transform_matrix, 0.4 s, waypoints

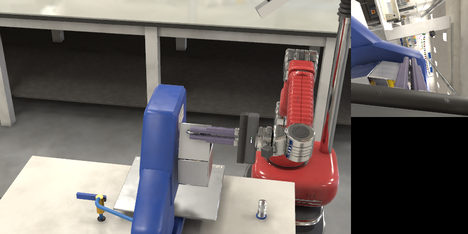R 655 -284 372, 0 -100 0, -34 0 94, 7. Camera 1869 -112 1135, -85 -16 -50, -18 98 0
matrix: 0.942 -0.337 -0.002 0.655 -0.001 0.002 -1.000 -0.284 0.337 0.942 0.001 0.372; gripper: 0.007

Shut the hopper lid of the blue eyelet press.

matrix: 0.765 -0.644 -0.002 0.626 0.000 0.004 -1.000 -0.284 0.644 0.765 0.003 0.364; gripper: 0.000
